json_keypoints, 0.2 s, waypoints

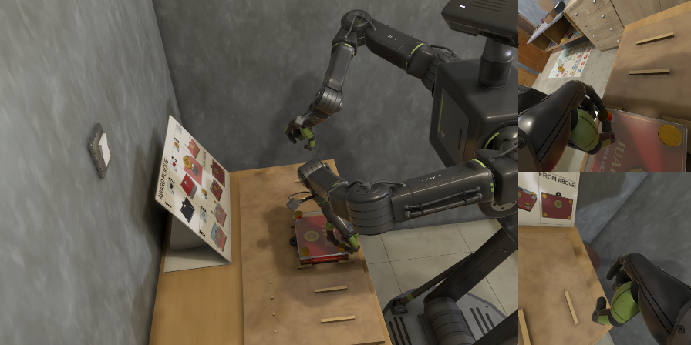R 442 -303 130, 1 0 -100, 64 -77 1, 21, tips 17 22 106, 17 72 108, 7 43 74, -10 41 65, -21 39 60. L 384 72 42, 0 0 -100, 66 -75 0, 8, tips 18 -30 106, 18 -63 108, 6 -44 68, -9 -40 60, -20 -39 54. Base. Camera 550 970 992, 2 -80 -59, -99 6 -11
{"right": {"points": [441.6, -302.8, 250.1, 429.2, -287.6, 129.9, 455.2, -318.9, 130.2], "thumb": [17.0, 22.2, 106.3], "index": [16.5, 72.4, 107.9], "middle": [6.7, 43.4, 73.6], "ring": [-10.1, 40.7, 65.4], "little": [-21.5, 39.0, 59.5]}, "left": {"points": [384.0, 71.7, 161.9, 393.6, 60.9, 42.0, 374.7, 82.2, 41.9], "thumb": [17.8, -29.8, 106.2], "index": [17.7, -63.2, 107.6], "middle": [6.3, -43.5, 68.1], "ring": [-9.5, -39.5, 60.2], "little": [-20.4, -39.0, 54.3]}, "base": [0.0, 0.0, 0.000]}

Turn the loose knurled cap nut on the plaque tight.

{"right": {"points": [441.9, -302.7, 250.0, 429.4, -287.5, 129.8, 455.5, -318.9, 130.1], "thumb": [16.9, 23.2, 106.3], "index": [16.4, 72.4, 107.9], "middle": [6.7, 43.9, 73.1], "ring": [-10.1, 40.7, 65.5], "little": [-20.9, 39.1, 58.6]}, "left": {"points": [384.7, 72.9, 161.0, 383.4, 62.9, 41.1, 385.4, 82.8, 41.0], "thumb": [17.5, -33.2, 104.2], "index": [18.8, -56.5, 104.8], "middle": [6.3, -43.5, 63.6], "ring": [-9.5, -40.0, 57.5], "little": [-20.8, -40.1, 52.2]}, "base": [0.0, -0.2, 0.000]}
